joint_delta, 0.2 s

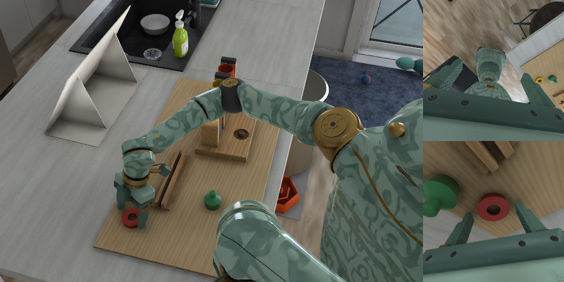R joints 63 69 -69 86 -121 78 -28, 502 -453 942, 23 9 -97, -37 93 -1, 79. L joints 135 15 -101 81 -93 119 -156, 435 49 1297, 0 0 -100, 0 -100 0, 110. Torso joints 381. Base. Camera 599 312 1983, -28 -64 -71, -92 40 0

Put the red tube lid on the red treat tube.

R491497499496500488504500 B500500500
